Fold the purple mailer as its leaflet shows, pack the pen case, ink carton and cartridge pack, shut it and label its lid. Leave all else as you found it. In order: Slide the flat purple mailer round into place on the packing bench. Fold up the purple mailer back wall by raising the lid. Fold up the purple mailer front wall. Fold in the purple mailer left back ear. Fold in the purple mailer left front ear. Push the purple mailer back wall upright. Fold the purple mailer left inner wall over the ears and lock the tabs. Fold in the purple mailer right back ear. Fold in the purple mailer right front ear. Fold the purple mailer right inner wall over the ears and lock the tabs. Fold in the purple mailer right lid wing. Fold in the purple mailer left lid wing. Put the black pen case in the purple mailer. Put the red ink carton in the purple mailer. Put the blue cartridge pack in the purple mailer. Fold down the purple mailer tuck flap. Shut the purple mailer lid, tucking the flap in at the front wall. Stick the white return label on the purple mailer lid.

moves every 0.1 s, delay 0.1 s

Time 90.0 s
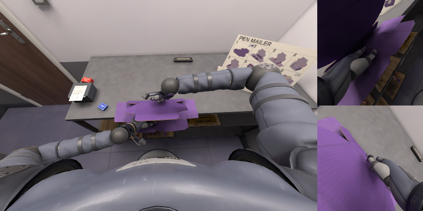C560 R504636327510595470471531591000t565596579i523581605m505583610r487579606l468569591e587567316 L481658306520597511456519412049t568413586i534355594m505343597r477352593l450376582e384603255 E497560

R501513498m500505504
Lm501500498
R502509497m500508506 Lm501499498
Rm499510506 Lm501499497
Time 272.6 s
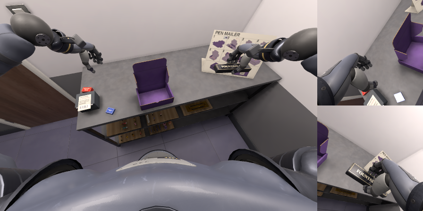C560 R581584350498599516490484598036t515518624i521569625m503569625r487569622l473565610e636548256 L426584353500600500479500402047t515484624i521422625m505422626r488422621l473419609e367549271 E497560

R453527499500496500500
R453526498500497500500
R454526498500497500500
R455526498500496500500
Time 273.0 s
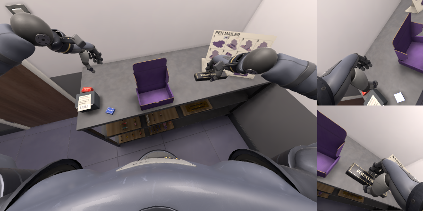C560 R561596349497599516485484598036t515518624i521569625m503569625r487569622l473565610e632554270 L426584353500600500479500402047t515484624i521422625m505422626r488422621l473419609e367549271 E497560

R455526498500496500500e479517536
R454526499500497500500e475518537
R454526499500497500500e472521535
R454527498500496500500t499513498m501496499
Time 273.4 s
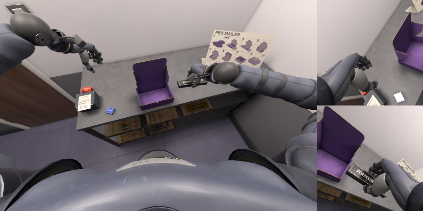C560 R541607349497599515480484597036t515518624i521569625m503569625r487569622l473565610e623562286 L426584353500600500479500402047t515484624i521422625m505422626r488422621l473419609e367549271 E497560

R455526498500496500500
R455526498500497500500
R455526498500497500500e463523524
R454526498500496500500e462521521
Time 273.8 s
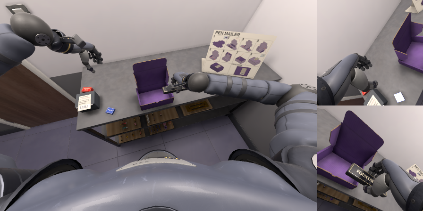C560 R518620348496599515474485595036t514518624i521569625m504569625r487569622l473565610e605575302 L426584353500600500479500402047t515484624i521422625m505422626r488422621l473419609e367549271 E497560

R454526499500496500500e461521518
R455526498501497500500e460521514
R458524498501497500500e462519511
R474514499
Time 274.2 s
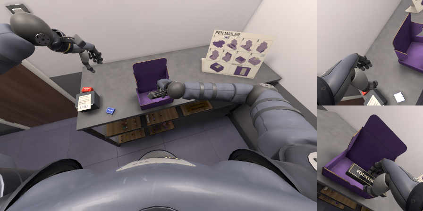C560 R501631347496599515470485594036t514518624i521569625m504569625r487569622l473565610e592582307 L426584353500600500479500402047t515484624i521422625m505422626r488422621l473419609e367549271 E497560

R492505499
R501499500
hold
hold
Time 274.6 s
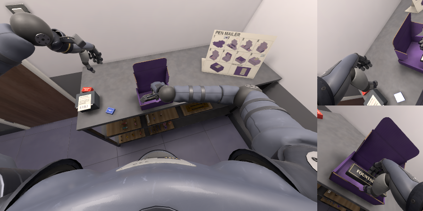C560 R494634347495599515468484593036t514518624i521569625m504569625r487569622l473565610e585585309 L426584353500600500479500402047t515484624i521422625m505422626r488422621l473419609e367549271 E497560

hold
R495506518
R491513536500502500500
R490518540t501513498e479501507
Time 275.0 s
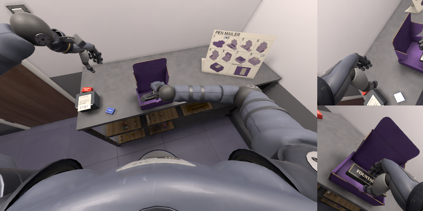C560 R494635350495599515468484593036t514518624i521569625m504569625r487569622l473565610e584585309 L426584353500600500479500402047t515484624i521422625m505422626r488422621l473419609e367549271 E497560

R491522535500502500500e480503505
R494527524e484508501
R497532512e488513496
R499532505e491514494
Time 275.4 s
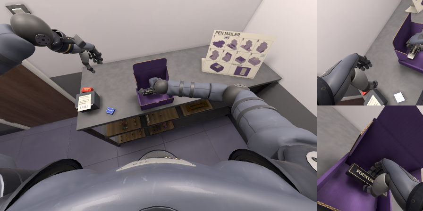C560 R490645365496599515471485594036t515518624i521569625m504569625r487569622l473565610e576587311 L426584353500600500479500402047t515484624i521422625m505422626r488422621l473419609e367549271 E497560

R499528502e493512494
R500521500e495509496
R500514500
R500507500
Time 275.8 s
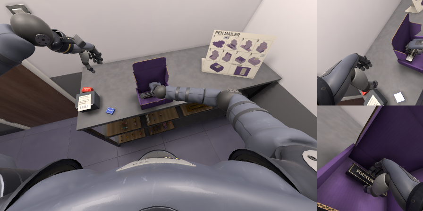C560 R489657366496599515471485594036t515518624i521569625m504569625r487569622l473565610e573592309 L426584353500600500479500402047t515484624i521422625m505422626r488422621l473419609e367549271 E497560

hold
hold
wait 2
R501502498t500509499i500496500m500497499
Rt500503500i500499500m500499500r500499500
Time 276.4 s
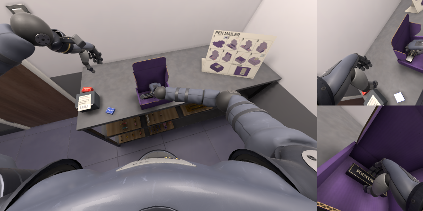C560 R489658367496599515471484594036t515518624i521569625m504569626r487569622l473565610e572593309 L426584353500600500479500402047t515484624i521422625m505422626r488422621l473419609e367549271 E497560

R501498498t500499500i500501500m500501500r500501500l500501500
R501480498t500497500i500502500m500502500r500502500l500503500
R500460498t500497500i500503500m500503500r500504500l500504500
R502454493t500497500i500504500m500504500r500505500l500505500e513480508
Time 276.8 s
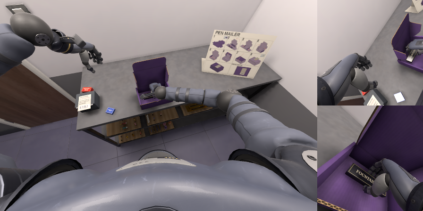C560 R490655366496599515471485594039t515517624i521571626m504571626r487570622l473566610e574592309 L426584353500600500479500402047t515484624i521422625m505422626r488422621l473419609e367549271 E497560

R505459485t500501500i500504500m500505500r500505500l500511500e515482506
R508469473e518489500
R511477463e520495495
R513481457e520498493
